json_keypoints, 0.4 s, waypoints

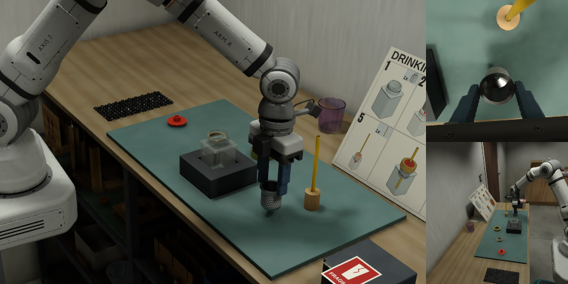R 496 -343 93, -1 0 -100, 11 -99 0, 49. Camera -199 -1334 853, 43 76 -49, 88 -48 2
{"arm": {"points": [496.3, -343.5, 213.0, 491.7, -309.2, 93.0, 499.4, -377.6, 92.9]}}

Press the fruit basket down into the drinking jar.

{"arm": {"points": [488.6, -287.9, 285.7, 484.3, -256.5, 165.8, 491.4, -319.1, 165.7]}}
